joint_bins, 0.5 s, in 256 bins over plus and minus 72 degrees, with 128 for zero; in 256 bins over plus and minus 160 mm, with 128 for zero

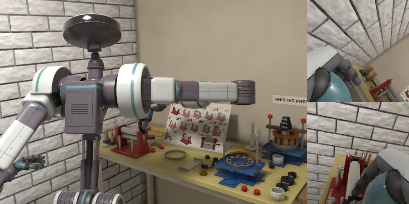R joints 94 69 -90 132 84 -36 20, 495 -97 173, -19 33 -93, 69 71 12, 0, tips 25 44 153, 29 74 157, 8 50 80. L joints -47 1 44 122 140 -65 -24, 135 370 82, 46 -89 -4, -89 -46 -3, 60, tips 21 -18 153, 30 -98 155, 6 -98 154. Torso joints 515. Base. Camera -1166 -510 675, 96 20 -20, 19 -98 -5

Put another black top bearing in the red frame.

126 129 128 127 134 132 121 1 128 128 128 128 128 128 128 128 128 128 128 128 128 128 128 128 128 128 128 128 128 128 128 128 128 128 128 128 128 128
